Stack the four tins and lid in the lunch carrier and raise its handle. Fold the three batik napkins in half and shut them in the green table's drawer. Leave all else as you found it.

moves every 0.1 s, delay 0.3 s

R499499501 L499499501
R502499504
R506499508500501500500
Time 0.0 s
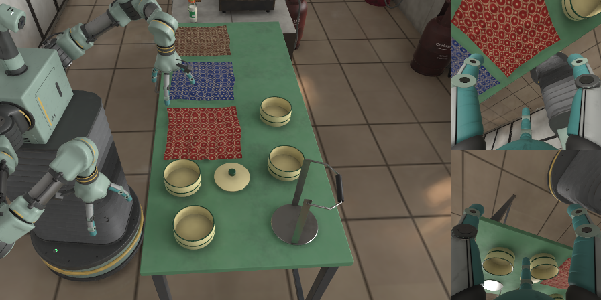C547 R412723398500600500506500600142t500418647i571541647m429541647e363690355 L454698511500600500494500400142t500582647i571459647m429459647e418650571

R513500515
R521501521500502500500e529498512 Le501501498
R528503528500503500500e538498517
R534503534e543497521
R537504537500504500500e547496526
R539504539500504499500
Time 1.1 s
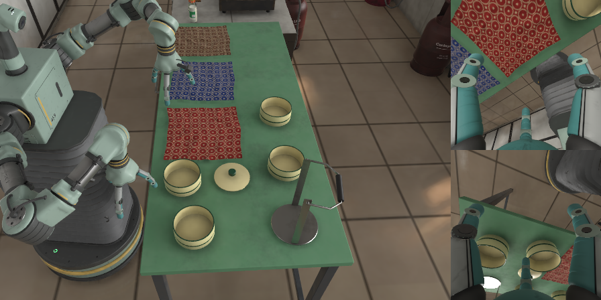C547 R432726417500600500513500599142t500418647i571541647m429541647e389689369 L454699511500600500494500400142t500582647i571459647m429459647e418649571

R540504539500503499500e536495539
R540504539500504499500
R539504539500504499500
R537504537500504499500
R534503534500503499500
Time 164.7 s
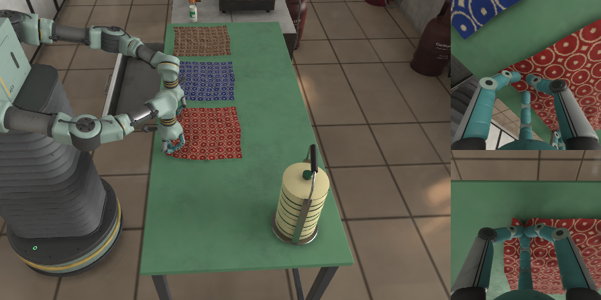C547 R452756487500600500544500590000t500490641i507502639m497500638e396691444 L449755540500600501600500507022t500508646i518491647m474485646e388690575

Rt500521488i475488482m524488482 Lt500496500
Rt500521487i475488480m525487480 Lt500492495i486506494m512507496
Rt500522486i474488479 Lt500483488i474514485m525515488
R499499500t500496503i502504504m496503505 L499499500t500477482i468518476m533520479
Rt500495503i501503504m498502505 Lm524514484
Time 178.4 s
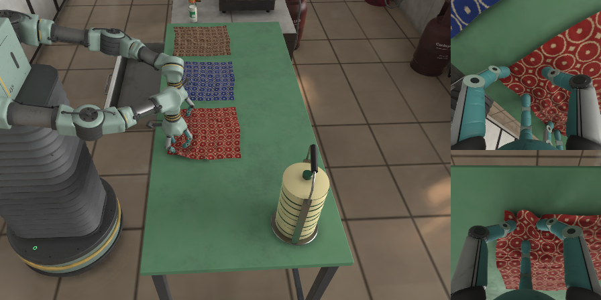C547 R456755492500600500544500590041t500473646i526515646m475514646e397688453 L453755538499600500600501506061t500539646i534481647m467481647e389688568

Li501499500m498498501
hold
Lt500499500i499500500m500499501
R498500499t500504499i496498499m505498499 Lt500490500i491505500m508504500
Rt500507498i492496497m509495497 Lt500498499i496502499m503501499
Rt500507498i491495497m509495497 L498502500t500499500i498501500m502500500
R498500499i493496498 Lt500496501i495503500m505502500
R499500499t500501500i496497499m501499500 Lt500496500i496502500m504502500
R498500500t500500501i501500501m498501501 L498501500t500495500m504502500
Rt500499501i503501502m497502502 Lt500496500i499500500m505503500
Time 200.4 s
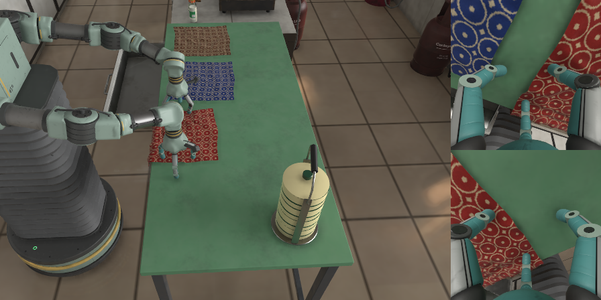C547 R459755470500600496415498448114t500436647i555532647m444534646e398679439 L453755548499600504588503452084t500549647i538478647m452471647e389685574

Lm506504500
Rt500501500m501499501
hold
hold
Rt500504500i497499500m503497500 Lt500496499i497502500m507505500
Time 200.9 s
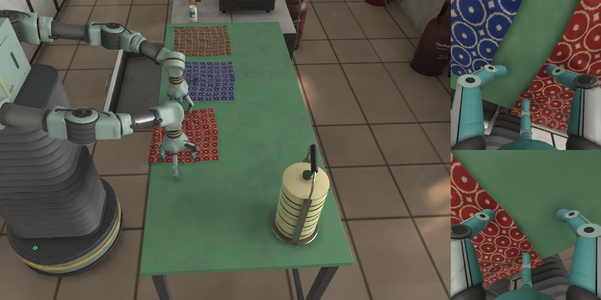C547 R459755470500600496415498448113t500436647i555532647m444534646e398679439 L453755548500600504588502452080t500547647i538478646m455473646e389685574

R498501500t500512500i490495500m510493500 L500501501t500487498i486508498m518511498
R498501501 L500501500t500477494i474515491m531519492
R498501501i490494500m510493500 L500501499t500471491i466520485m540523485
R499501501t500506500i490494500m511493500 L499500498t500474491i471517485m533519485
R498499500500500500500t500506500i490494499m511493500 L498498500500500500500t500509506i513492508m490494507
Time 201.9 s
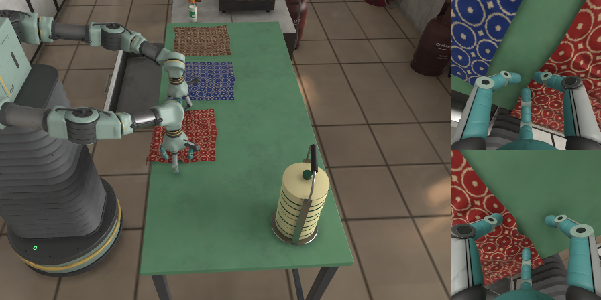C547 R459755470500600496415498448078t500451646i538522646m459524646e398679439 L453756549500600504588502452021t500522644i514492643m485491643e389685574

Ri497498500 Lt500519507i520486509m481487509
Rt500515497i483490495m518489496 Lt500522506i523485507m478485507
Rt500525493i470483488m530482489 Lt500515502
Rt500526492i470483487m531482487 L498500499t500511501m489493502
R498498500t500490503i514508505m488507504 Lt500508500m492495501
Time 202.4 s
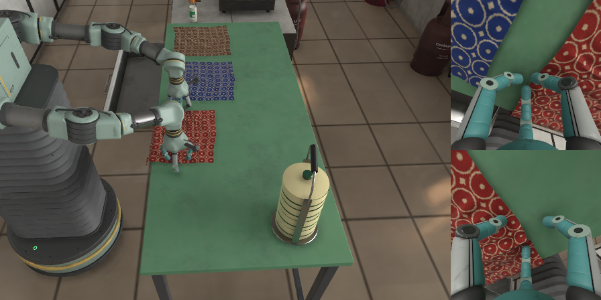C547 R459755470500600496415498448050t500464645i526515644m472517645e398679439 L453755549500600504588502453036t500526645i523487646m478488646e389685574

Ri525514509 Lt500507500m492496501
Rt500481505m476514508 Lt500506500m492496501
Lm492496502
Lt500501501
Rm497502500 Lm492496502
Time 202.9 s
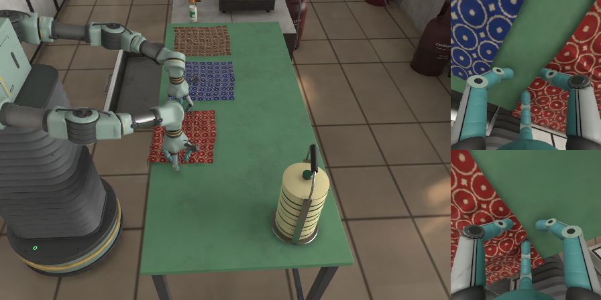C547 R459755470500600496415498448060t500462646i533519646m468519646e398679439 L454755549500600504588502452051t500536645i528484646m473484645e389685574

R498499500t500497500 Lt500499501
Lt500499501
Lt500498500m493496502
Rm498501501 Lt500498500
hold
Lm494497502
R498500500t500501500 Lt500498500
R498501500
R498502500t500502500 Lt500498501m495497503
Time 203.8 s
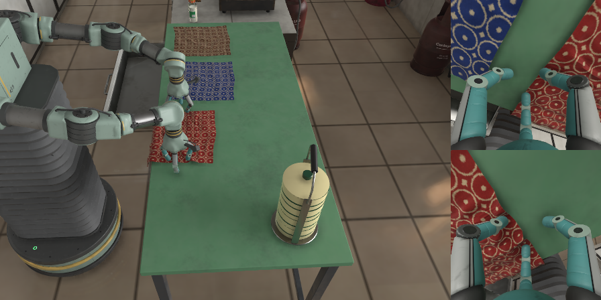C547 R459755470500600496415498448066t500458646i535520646m465520647e398679439 L454755549500600504588502452051t500533646i528484646m471483646e389684574

hold
Lt500500501
R498503499
Lt500501499
Lm495496501
Rm497500500
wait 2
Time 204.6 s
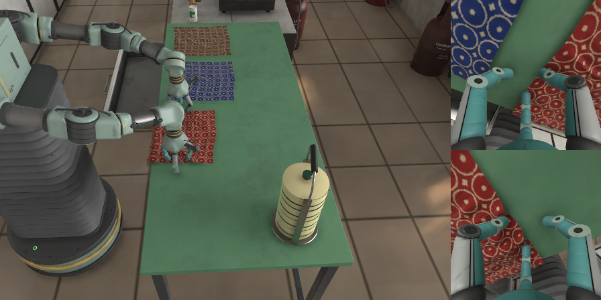C547 R459755470500600497415498448065t500459646i535520646m465521646e398679440 L454755549500600504588502452050t500533646i528484646m471484647e389684573

Rt500504500i496498500m501498501
R497503500t500511500i490494500m509494501
R497503501i490494500
Rt500512500i490495500m506495500
R499503500t500502499i497499499m504496499
R500503500t500505499i493496498m509492498
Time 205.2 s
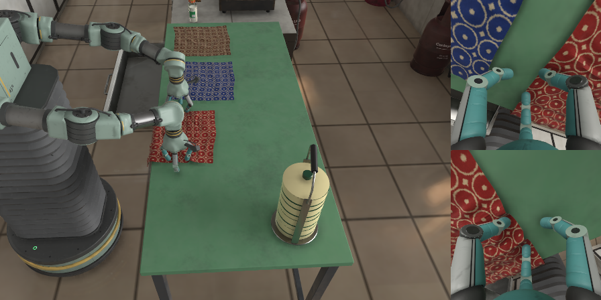C547 R459755471499600497415498448052t500467646i528516647m468520647e398679440 L453755549500600504588502452050t500533646i528484646m471484647e389684573

R499503501t500506498i492496497m511491497
Ri493496498
R499503501t500505499m508493498
R497502501t500504499i497498499m505497499
R497502501t500504500
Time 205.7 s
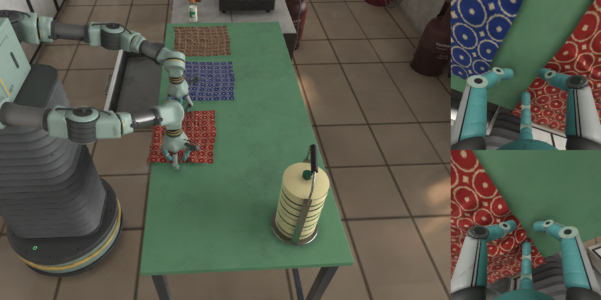C547 R459755471500600497415498448032t500474645i518510644m477513645e398679441 L454755548500600504588502453050t500533646i528484646m471484647e389684573

R496502501t500504500i498498500 Lm495496501
R496503502i498499500m502499500
Rt500504499i498499500m502499500
Rt500504499i498499500
Rt500503500i500500501m500500501
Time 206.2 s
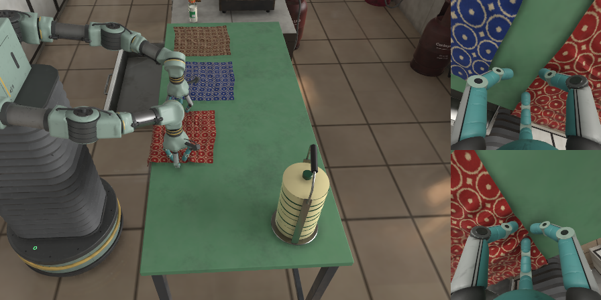C547 R459755472501600496415499448024t500477645i514508644m482510644e398679441 L454755548500600504588502452050t500533646i528484646m471483646e389684573

R495503500t500501501i502501501m498501501
Rt500500501i503502501
Ri503501501m497501501
Ri502501501
Rt500499501i502501501m497501501
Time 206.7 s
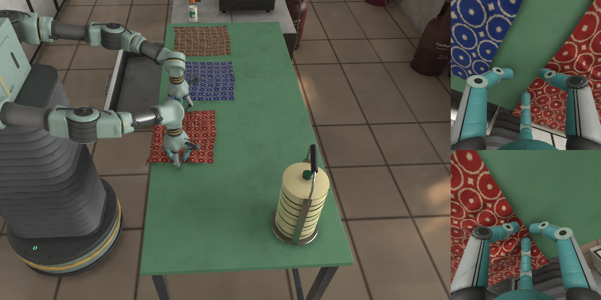C547 R459755472501600496415499448023t500479645i515508644m482510645e398679441 L454755548500600504588502452050t500533646i528484646m471483646e389684573

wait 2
Rt500502500i497499499m501499500
R495504501t500505499i494497498m505498499 Lm495497502
R495504502
R495503503i495497498m504498499
R495503503t500504499m503498499
R495503503t500504499
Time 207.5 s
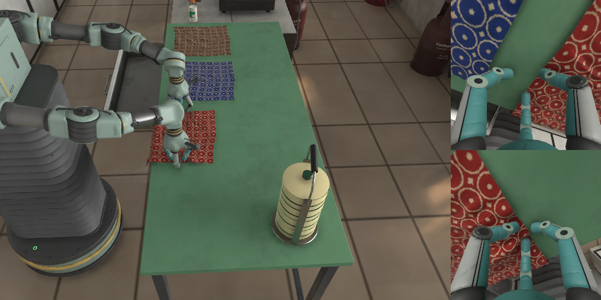C547 R460755472501600496415499448020t500480645i513508644m484509644e398679441 L454755549500600504588502453050t500533646i528484646m471483646e389684573

R495503503i498499500
R495503503m502499500
R495503503t500502500
R495503503m501499500
R495503503t500502501i499499500m501498500
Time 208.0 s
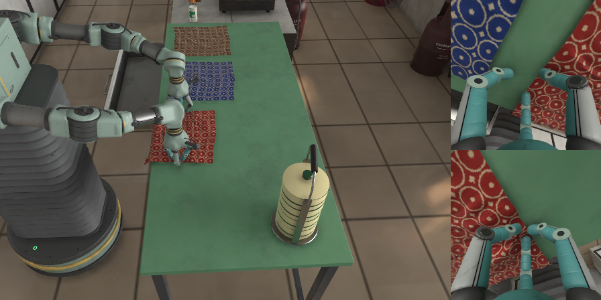C547 R459756473501600496415499448013t500484644i510506643m487508643e398680442 L454755548500600504588502452050t500533646i528484646m471483647e389684573

R495504504
Rt500502500i498499499
R495504503t500502500m502498499
Ri498499499
R495503502
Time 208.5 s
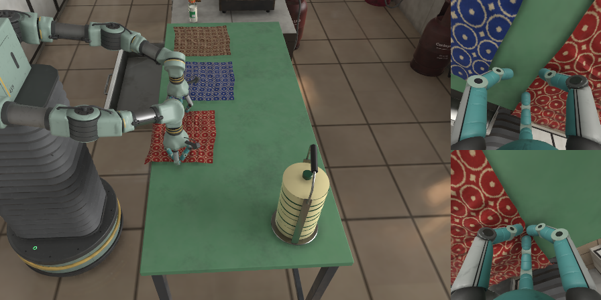C547 R459756474501600496415499448009t500487644i508505643m489508644e398680443 L454755548500600504588502452050t500533646i528484646m471483647e389684573

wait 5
R495504501
hold
hold
L497498500
L497496500
L498493500
L498491500m497498501
Lm501500499
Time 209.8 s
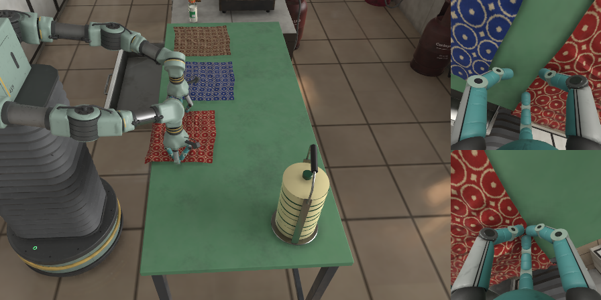C547 R459756474501600496415499448006t500488643i508504643m490507643e398680443 L453755548500600504588502452050t500533646i528484646m471483647e389684574

L498494500m504502498
hold
Lm503502499
hold
hold
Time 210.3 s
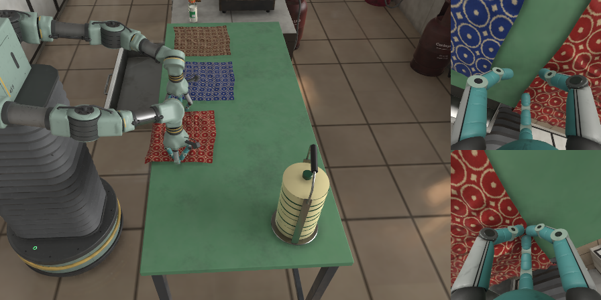C547 R459756474501600496415499448006t500488643i508504643m490507643e398680443 L453753548500600504588502452051t500533646i528484646m469482647e389683574

Lt500509500i508495500m492496500
Lt500518500i516491500m485491500
L499498499t500524500i521488500m479488500
Lt500519500i518490500m482490500
L499497498m489494500
L499497499500499500500i505497500
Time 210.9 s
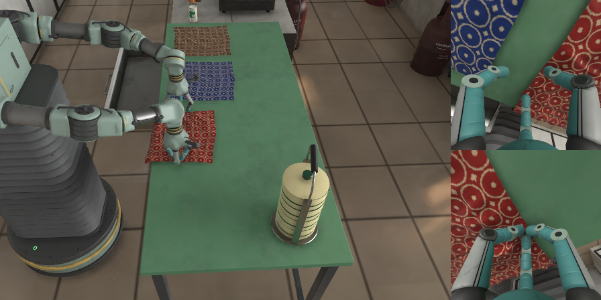C547 R459756474501600496415499448006t500488643i508504643m490507643e398680443 L453753548500600504588502452081t500549647i542476647m459476647e389683574

L499497498
L499497499
L499498498
hold
L499500499
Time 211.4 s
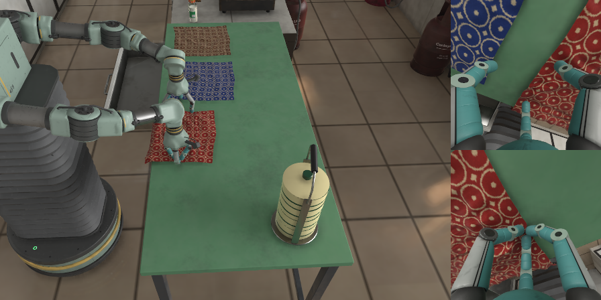C547 R459756474501600496415499448006t500488643i508504643m490507643e398680443 L454752548500600504588502453104t500560647i552470647m448470647e389683573

L499500499
L499501499
L499501500
L498502500
L498502500
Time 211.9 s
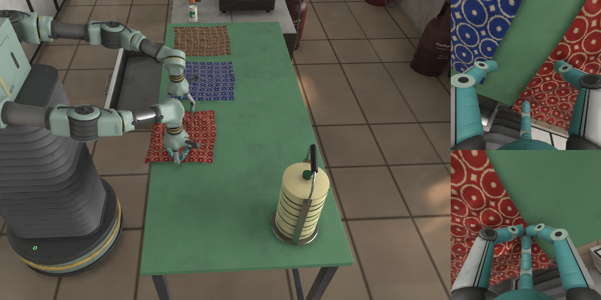C547 R459756474501600496415499448006t500488643i508504643m490507643e398680443 L454752547500600504588502453104t500560647i552470647m448470647e390683572

hold
L498501500
hold
hold
hold
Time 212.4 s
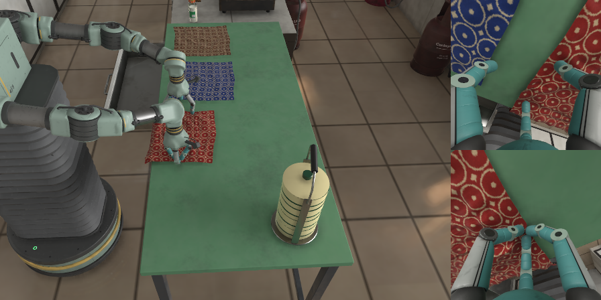C547 R459756474501600496415499448006t500488643i508504643m490507643e398680443 L454753547500600504588502453104t500560647i552470647m448470647e390683572

hold
L498500500
L498502501
L498503501
L498504501
L498504500
L498504500
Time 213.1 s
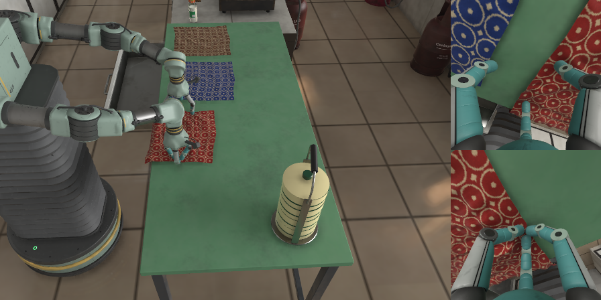C547 R459756474501600496415499448006t500488643i508504643m490507643e398680443 L454755547499600504588503453104t500560647i552470647m448470647e390684572

L498505500
L498504500
L498503500
L498503500501500499500
hold
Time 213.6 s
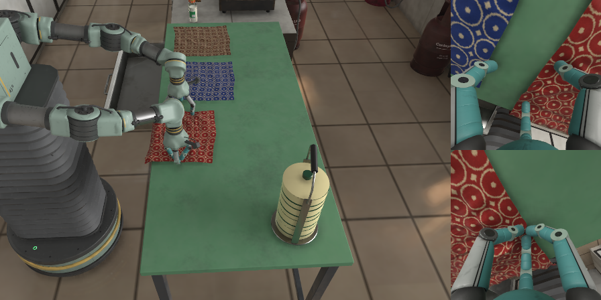C547 R459756474501600496415499448006t500488643i507504643m490507643e398680443 L454755547499600504588503453104t500560647i552470647m448470646e390684571

Lt500501500
Lm499500501
hold
Lm498500501
hold
Lt500496500i497502500m503503500
L498503499t500488500i490506500m510506500
L498503498
Lt500489500i490506500m510507500
L499503499t500492500i490506500m505505501
L499503499i490506500m499502500
